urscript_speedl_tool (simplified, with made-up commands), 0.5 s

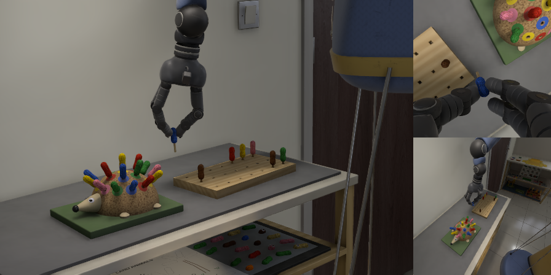R -92 392 1637, -20 98 2, -98 -20 -7, 7, tips 0 -14 178, 15 13 178, -15 19 178. Base. Camera 1357, -1 25 97, 100 3 0

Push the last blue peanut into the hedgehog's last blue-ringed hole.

speedl(in_tool([0.110, 0.189, 0.016, 0.03, 0.20, 0.04]), a=5)
rq_move(255)
set_thumb([0.000, 0.000, 0.000])
set_index([0.000, 0.000, 0.000])
set_middle([0.000, 0.000, 0.000])
set_base([0.000, 0.000, 0.000])
